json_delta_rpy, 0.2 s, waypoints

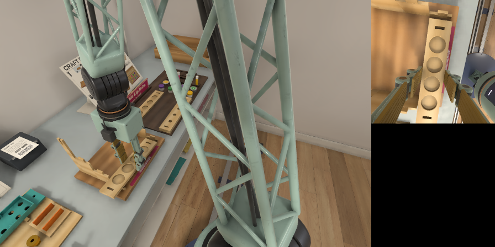R 482 78 868, -1 3 -100, -87 -49 -1, 58. Base. Head -38 44. Camera 45 159 1443, 57 -44 -70, -61 -79 0

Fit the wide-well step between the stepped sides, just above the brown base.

{"arm": {"position": {"x": 0.0, "y": 0.0, "z": -6.0}, "rotation": {"roll": -1.5, "pitch": -0.5, "yaw": 0.8}, "grip": 0.27}, "base": {"forward": 0.2, "left": -0.3, "turn_left": 0.0}}
